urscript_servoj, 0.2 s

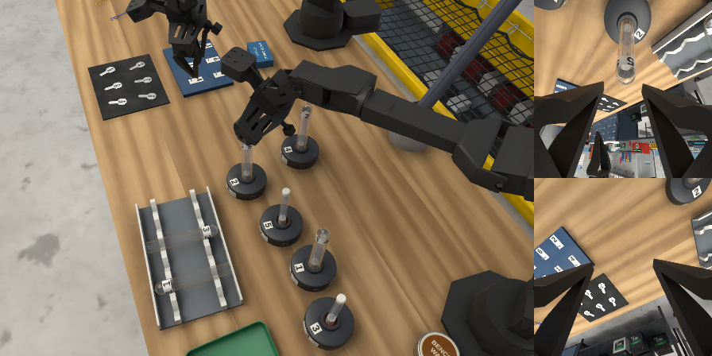R joints 36 44 27 2 111 59, 485 -157 202, -3 1 -100, 39 92 0, 66. L joints 50 23 71 0 56 1, 428 30 180, 32 -38 -87, 76 65 -1, 42. Camera 575 558 782, -20 -55 -81, -96 29 4
servoj([0.6227, 0.7609, 0.4632, 0.0346, 1.9376, 1.0299]) # right
rq_move(0) # right
servoj([0.8743, 0.4035, 1.2470, -0.0007, 0.9693, 0.0178]) # left
rq_move(93) # left

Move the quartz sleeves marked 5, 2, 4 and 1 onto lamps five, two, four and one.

servoj([0.8687, 0.4110, 1.2964, -0.0025, 0.9120, 0.0156]) # left
